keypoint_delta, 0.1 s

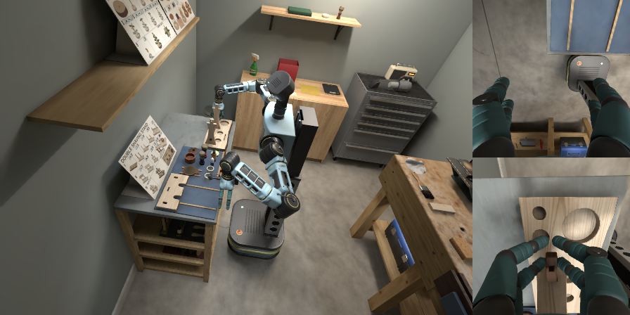R -30 1075 1610, 0 100 -5, 99 0 -12, 3, tips 19 -11 129, 19 9 128, -19 15 130, -19 -15 130. L 50 937 757, 0 100 0, 11 0 99, 112, tips 19 66 131, 19 -66 131, -19 -66 131, -19 66 131. Base. Camera 1155, 7 67 74, 99 -11 0

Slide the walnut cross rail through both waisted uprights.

R499500487504499499495499500t500509496i500486493m500478490r500522490 L500500500500500500500500500 B500500500
